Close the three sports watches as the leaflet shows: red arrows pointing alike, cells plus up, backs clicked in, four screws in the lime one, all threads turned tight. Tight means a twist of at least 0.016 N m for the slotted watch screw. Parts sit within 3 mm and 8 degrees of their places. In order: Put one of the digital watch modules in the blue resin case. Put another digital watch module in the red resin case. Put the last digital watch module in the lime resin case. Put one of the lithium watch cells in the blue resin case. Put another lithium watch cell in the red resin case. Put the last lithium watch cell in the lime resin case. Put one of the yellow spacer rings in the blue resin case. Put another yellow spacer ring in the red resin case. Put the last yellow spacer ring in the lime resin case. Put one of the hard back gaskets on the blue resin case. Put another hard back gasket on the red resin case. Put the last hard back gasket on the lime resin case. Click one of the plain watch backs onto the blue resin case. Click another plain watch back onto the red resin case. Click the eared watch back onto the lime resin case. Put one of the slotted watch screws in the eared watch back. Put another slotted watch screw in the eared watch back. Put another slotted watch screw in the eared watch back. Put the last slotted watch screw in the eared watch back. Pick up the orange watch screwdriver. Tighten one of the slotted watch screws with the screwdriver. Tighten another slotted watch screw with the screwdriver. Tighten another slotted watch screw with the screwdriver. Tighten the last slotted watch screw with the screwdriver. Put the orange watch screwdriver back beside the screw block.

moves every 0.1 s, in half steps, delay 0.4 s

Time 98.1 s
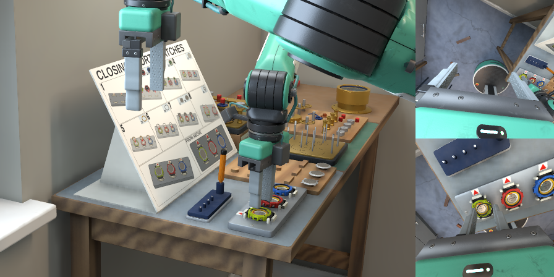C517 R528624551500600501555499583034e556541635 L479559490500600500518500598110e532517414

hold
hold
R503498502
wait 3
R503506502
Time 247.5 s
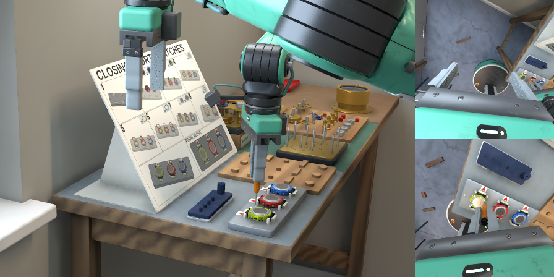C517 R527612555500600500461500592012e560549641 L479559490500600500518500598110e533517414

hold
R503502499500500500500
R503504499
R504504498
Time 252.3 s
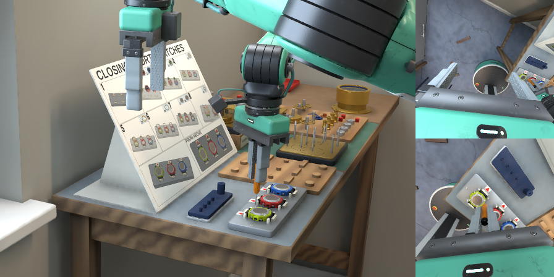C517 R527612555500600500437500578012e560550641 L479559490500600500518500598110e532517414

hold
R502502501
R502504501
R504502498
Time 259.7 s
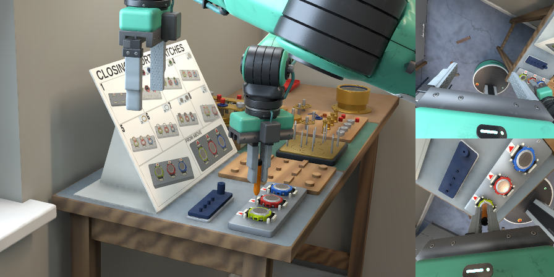C517 R527613555499600500599501510012e560551642 L479559490500600500518500598110e532517414

R503502499498602499500e500498500
R503498499498558499500
R503494499500506500500
R503492499500452500500
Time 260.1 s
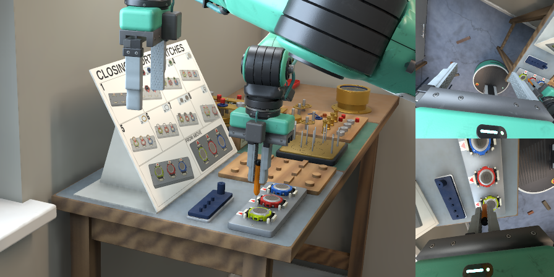C517 R527613555499600501582501443012e560551641 L480559490500600500518500598110e532517414

R503494499500414500500
R502498501500396500500
R502498501500394500500
R502498501500394500500e500498500
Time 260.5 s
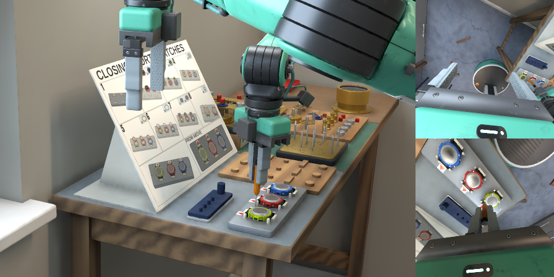C517 R527613555500600500563500422012e560550641 L479559490500600500518500598110e533518415

R502498501500394500500
R500498500500392500500
R500498500500392500500
R500498500500394500500e498500499
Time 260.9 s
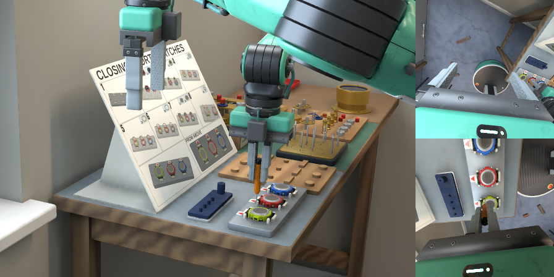C517 R527612555500600500599500487012e560550641 L479559490500600500518500598110e533518415

R502498501500394500500
R503500499500394500500
R503500499500392500500
R500498500500392500500
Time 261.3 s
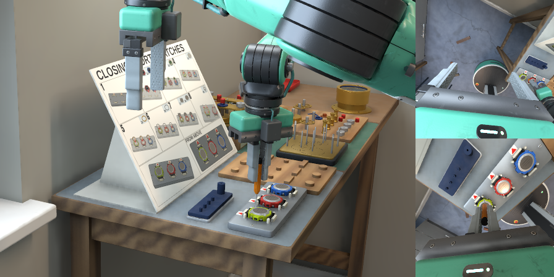C517 R527612555500600500578500562012e560551641 L479559490500600500518500598110e533518415

R502498501500394500500e500494500
R503498499502394501500
R503498499502400501500
R503498499500438500500
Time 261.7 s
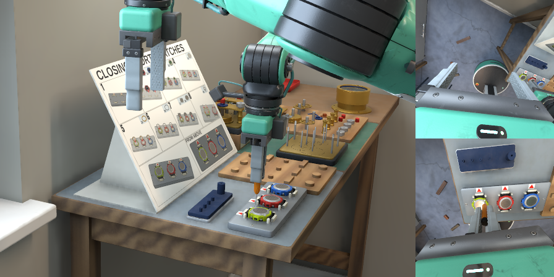C517 R527612555500600500510500600012e560551641 L479559490500600500518500598110e532517414

R502498501500478500500
hold
hold
R503502499
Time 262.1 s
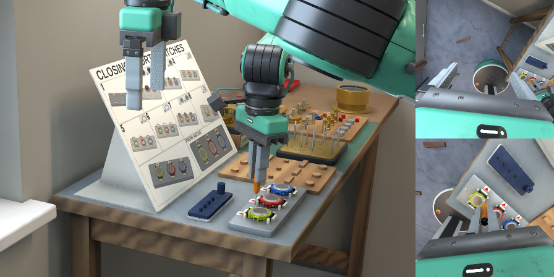C517 R527612555500600501439499579012e560551641 L480559490500600500518500598110e533518414

R501504498
R504504498
R505500496
R504502498
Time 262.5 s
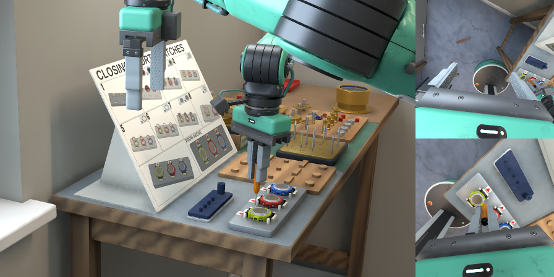C517 R527613555500600501437499578012e559551641 L479559490500600500518500598110e533518414

R502502501
hold
hold
hold
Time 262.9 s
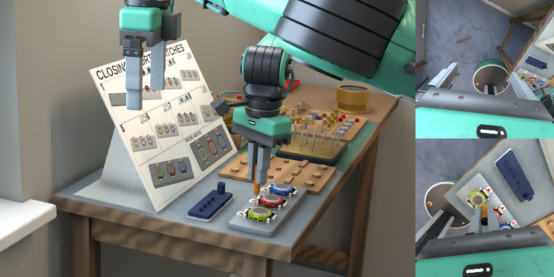C517 R527613555499600501437499578012e559551640 L479559490500600500518500598110e533518414

R502502501498542499500
R502502501498584499500
R502502501500600500500
R503502499500602500500e501500503
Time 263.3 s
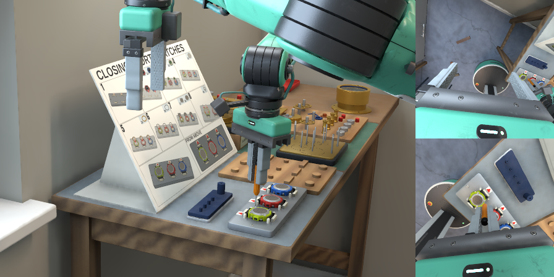C517 R527613555500600501440499580012e559551641 L480559490500600500518500598110e533518414

R504502501500604500500
R504502501500600500500
R504502501500574500500
R502502501500548500500
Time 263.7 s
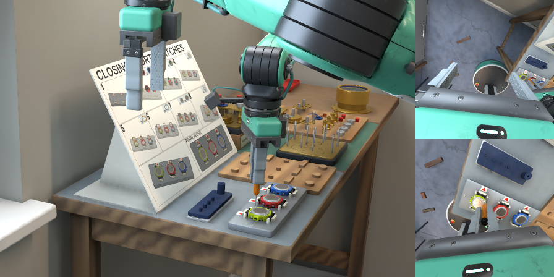C517 R527613555500600501500499600012e559551641 L479559490500600500518500598110e532517414

R502502501498538499500
R502502501498534499500
R504502501499534502500
R504502501500538500500e500496500
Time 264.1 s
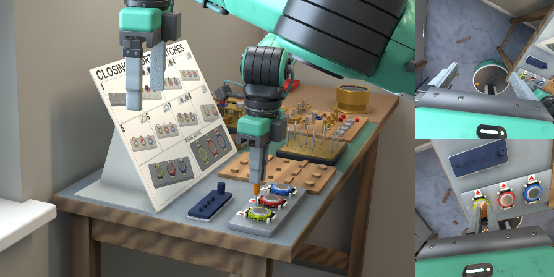C517 R527613555500600501553499585012e559552641 L479559490500600500518500598110e532517414

R503502499500562500500
R503502499500588500500
R503502499500600500500
R504502501498602499500
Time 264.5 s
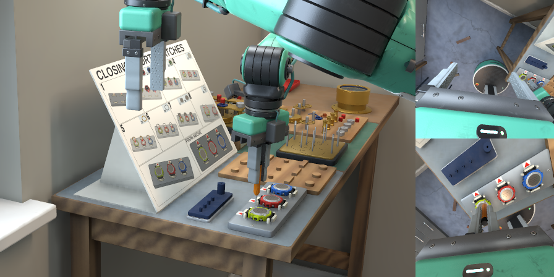C517 R527613555500600500578500563012e560551641 L479559490500600500518500598110e532517414

R504502501498602499500e499502497
R504502501500602500500
R503502499500602500500
R503502499500596500500
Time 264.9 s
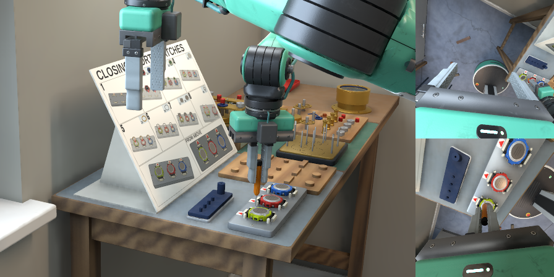C517 R527613555500600500600500504012e560552641 L479559490500600500518500598110e532517414

R503502499498566499500
R503502499498532499500
R503502499500512500500
R503502499500506500500
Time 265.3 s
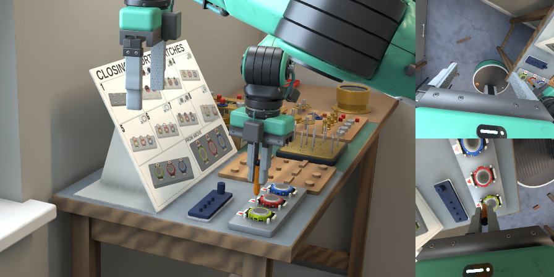C517 R527613555499600501572501431012e560552641 L480559490500600500518500598110e533518415

hold
R503502499498504499500
hold
R503502499500504500500
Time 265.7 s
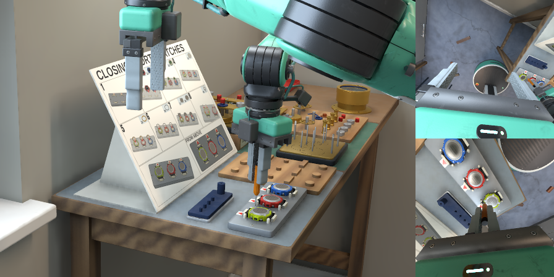C517 R527613555499600501565501424012e560552641 L480559490500600500518500598110e533518415

R503502499500508500500
R503502499500510500500
R503502499498510499500
R503502499498510499500
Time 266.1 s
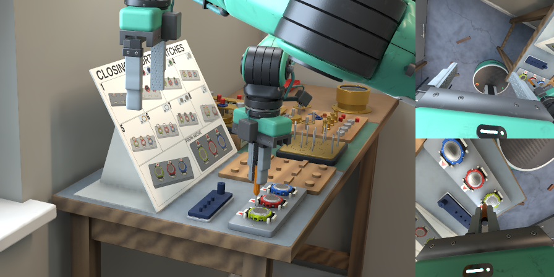C517 R527613555499600501562501422012e560552641 L480559490500600500518500598110e533518415

R503502499500508500500
R503502499500506500500
hold
R503502499498504499500
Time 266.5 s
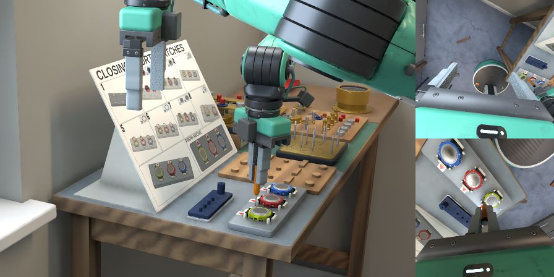C517 R527613555500600500557501418012e560552641 L479559490500600500518500598110e533518415

hold
R504502501500504500500
R504502501500508500500
R503502499498510499500
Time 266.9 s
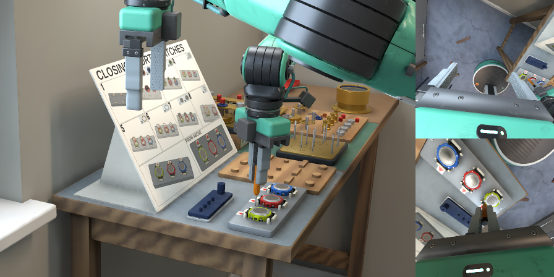C517 R527613555500600501554501416012e560552641 L480559490500600500518500598110e533518415

R503502499498510499500
R503498499500496500500
hold
R503498499500498500500
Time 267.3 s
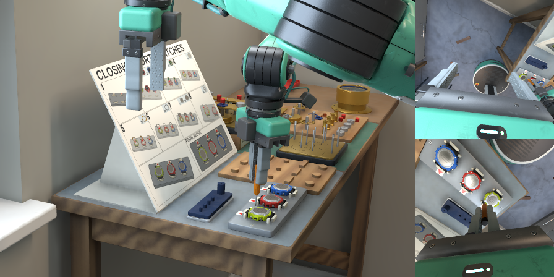C517 R527613555500600501548501413012e560552641 L480559490500600500518500598110e533518415

hold
hold
R502498501498490499500
R502498501498482499500
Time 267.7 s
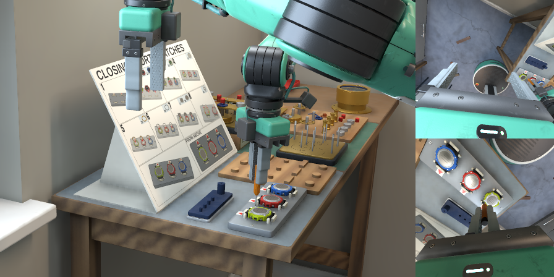C517 R527613555499600501550501414012e560552641 L479559490500600500518500598110e533518415

R503494499498486499500
R504490498500490500500
R505492493500462500500
R505496486500428500500
R507498483500414500500
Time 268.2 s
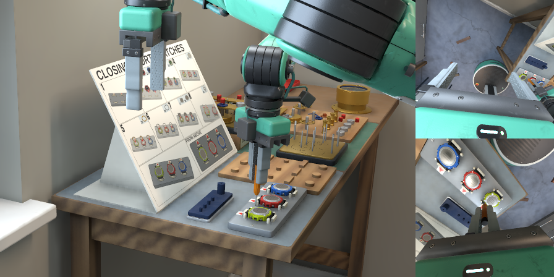C517 R527613555500600500558500418012e560552641 L479559490500600500518500598110e533518415

R507498483499412502500
R507498483499412502500e492496490
R507498483500410500500
R507498483500410500500
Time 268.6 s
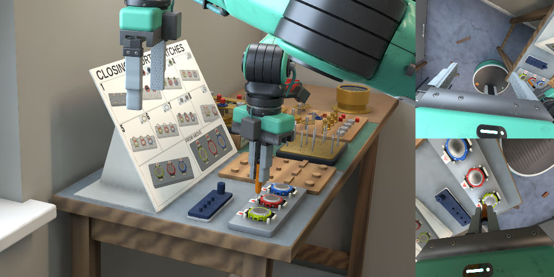C517 R528612553500600500583500444012e558552640 L480559490500600500518500598110e533518415

R506498485500410500500
R507498483502410501500
R507498483502418501500
R507500490500448500500
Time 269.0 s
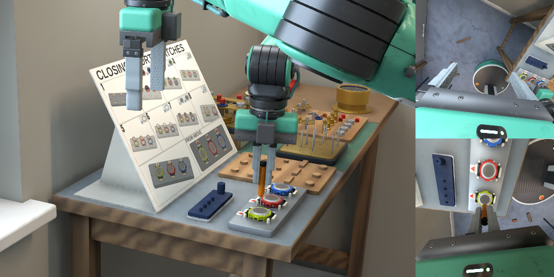C517 R529612549500600500600500507012e557552637 L479559490500600500518500598110e533518415

hold
R502498501
hold
R502498501
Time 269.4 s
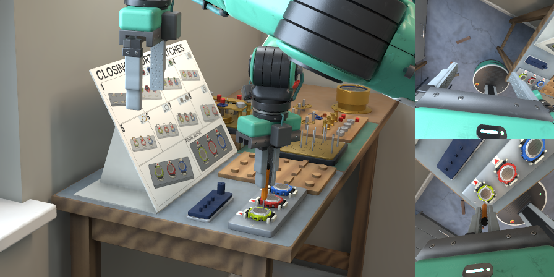C517 R530612546500600501577500564012e555553635 L479559490500600500518500598110e533518415

hold
hold
hold
R502500501
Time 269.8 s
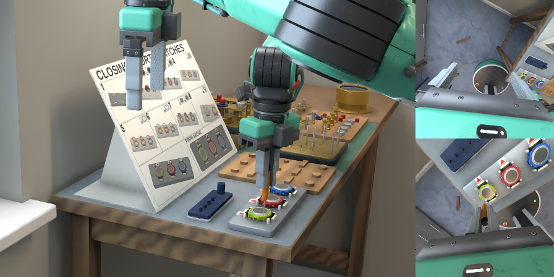C517 R530612546500600500575500566012e555553635 L479559490500600500518500598110e533518415

hold
R502498501500498500500
hold
R503500502
R504504501
R504504501
hold
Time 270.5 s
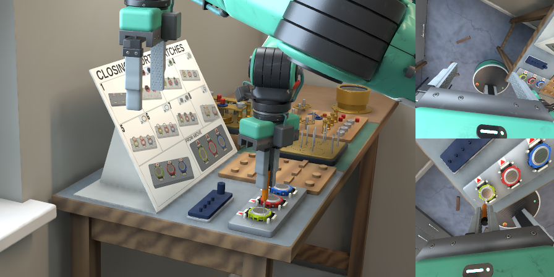C517 R530612546500600500575500567012e555553635 L479559490500600500518500598110e533518415

hold
R505500503
R508502506
R505502503
R501502498500500500500
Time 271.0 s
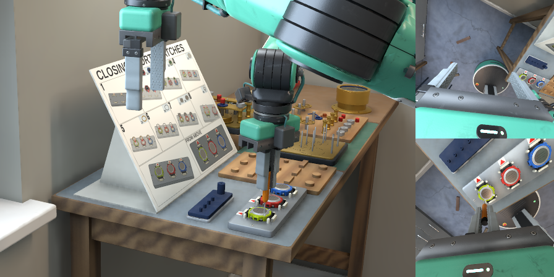C517 R530613546500600500575500567012e555553635 L479559490500600500518500598110e533518415

hold
hold
hold
R503502499500546500500e501496503
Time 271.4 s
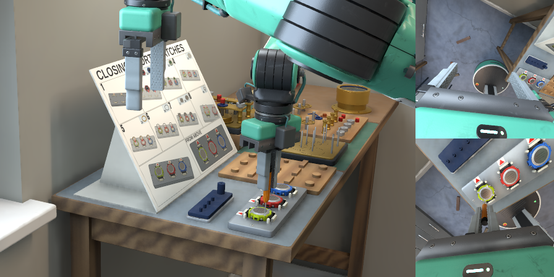C517 R530613546500600500575500566012e555553635 L480559490500600500518500598110e533518415

R504502501499590502500
R504504501497608501500
R504504501498608499500
R504502501498608499500
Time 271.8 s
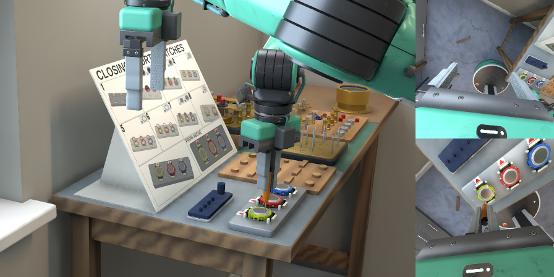C517 R531613546500600500588500548012e555553635 L479559490500600500518500598110e533518415

R503502499500610500500e498504499
R503502499498610499500
R503502499498610499500e498500499 Le498502503
R503502499500610500500
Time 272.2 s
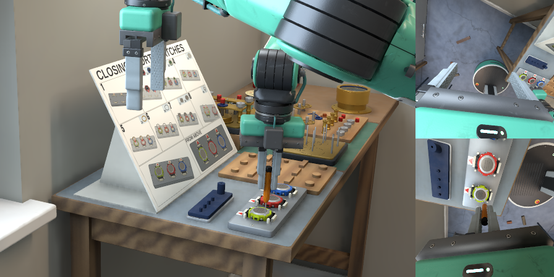C517 R531613547499600500596501471012e555553636 L479559490500600500518500598110e533518415

R503502499500610500500
R503502499498610499500
R503502499498608499500
R503502499500610500500e498500496
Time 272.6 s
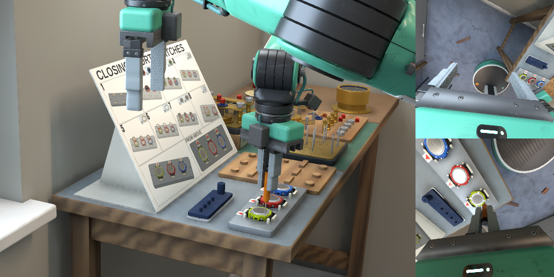C517 R531613546499600500544500410012e555553635 L480559490500600500518500598110e533518415

R503502499500610500500
R503502499498608499500
R503502499498600499500
R503498499500558500500
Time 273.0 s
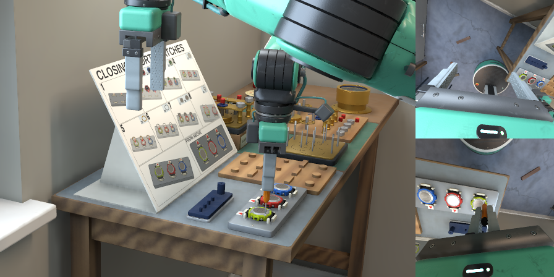C517 R531613546499600500464500407012e555553635 L480559490500600500518500598110e533518415

R503494499501506498500
R502494501501452498500e498492496
R502496501500414500500
R503496502499398502500
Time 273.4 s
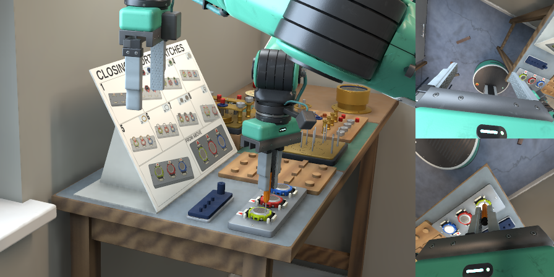C517 R531613546499600500421499439012e555554635 L479559490500600500518500598110e533518415

R503498502499394502500
R502498501500394500500
R503498499502394501500
R503498499501392503500
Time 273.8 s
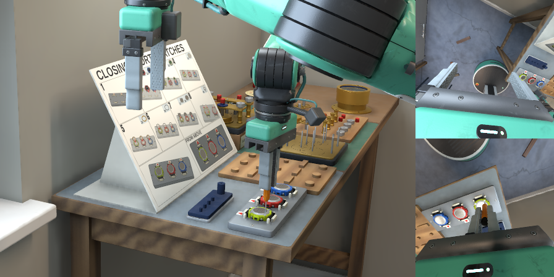C517 R531612546500600500463500407012e555553635 L480559490500600500518500598110e533518414

R502498501500394500500e500496500 Le498502506
R501500503500394500500
R502498501500394500500
R502498501500394500500
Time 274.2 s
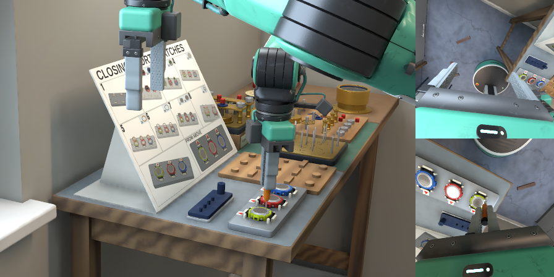C517 R531612546499600500541500409012e555553635 L479559490500600500518500598110e533518415

R500498500500392500500
R500498500499392502500
R502498501501394503500e499496497
R502500501502394501500
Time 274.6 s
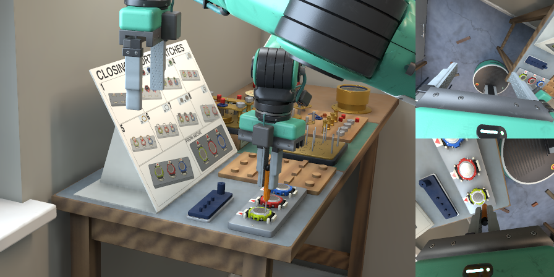C517 R531612546500600500597500475012e555553635 L479559490500600500518500598110e533518415

R503498499500400500500
R503498499500438500500
R502498501500478500500
R502498501500496500500
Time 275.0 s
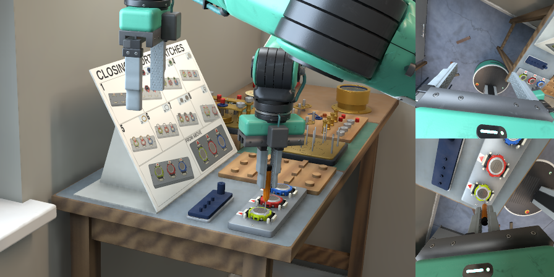C517 R530612547499600500590501543012e555553635 L480559490500600500518500598110e533518415

hold
R503500499
R503502499
R502504501
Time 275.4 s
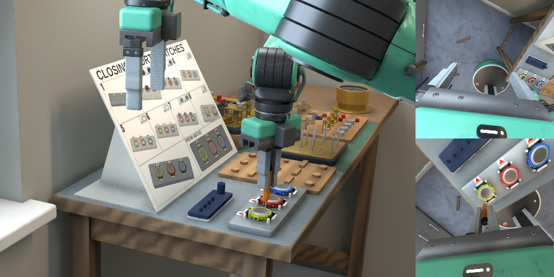C517 R530612546500600500575500566012e555553635 L479559490500600500518500598110e533518415

R503502502
R505502503
hold
R502502501
hold
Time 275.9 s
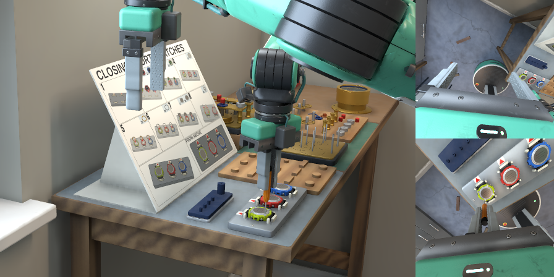C517 R531613546500600500575501566012e555554636 L480559490500600500518500598110e533518415

hold
hold
R502502501500544500500
R502504501500590500500e498500496
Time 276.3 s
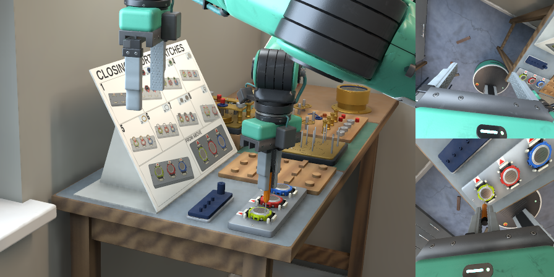C517 R531613546499600499575501566012e556554636 L480559490500600500518500598110e533518415

R502504501501608498500
R502504501500608500500
R503504502500610500500
R503504502500610500500
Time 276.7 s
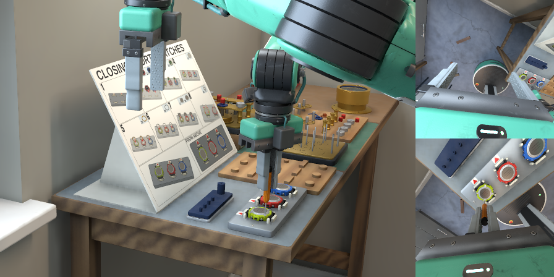C517 R531613546500600500595501530012e555554636 L480559490500600500518500598110e533518415

R504504501500610500500e500502500
R504502501500610500500
R503502499501610498500
R503502499499610497500
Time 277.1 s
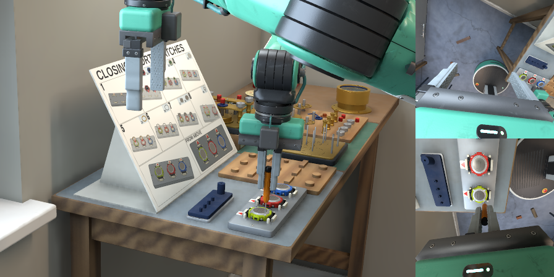C517 R531613546499600500587500451012e555554636 L479559490500600500518500598110e533518415

R503502499498610499500e500500500
R503502499500604500500
R503502499500580500500
R503502499500554500500
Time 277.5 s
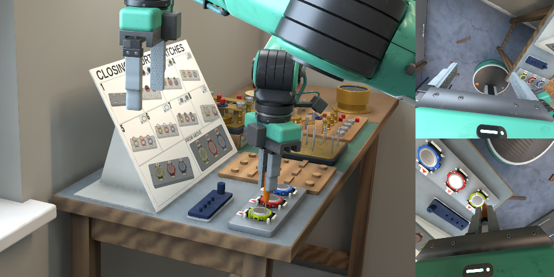C517 R531613546500600500525500403012e555554635 L479559490500600500518500598110e533518415

R503502499498540499500
R503502499498536499500
R503502499500536500500
R503502499500542500500
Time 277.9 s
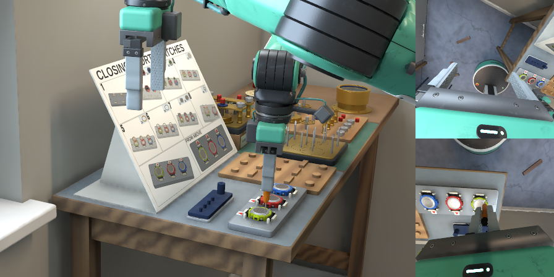C517 R531613546499600500476500403012e555554635 L480559490500600500518500598110e533518415

R503502499498566499500
R502502501498584499500
R503498499498556499500
R503494499500508500500e498496499
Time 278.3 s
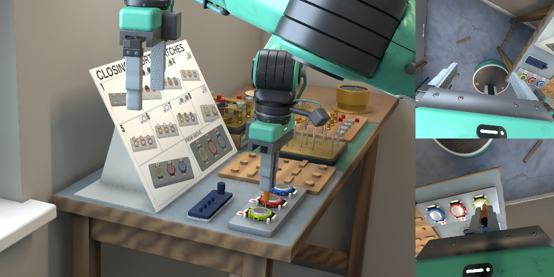C517 R531613546499600500449500414012e555554635 L480559490500600500518500598110e533518415

R503494499500452500500e499492497
R502496501500414500500
R503498502500398500500
R502498501502394501500
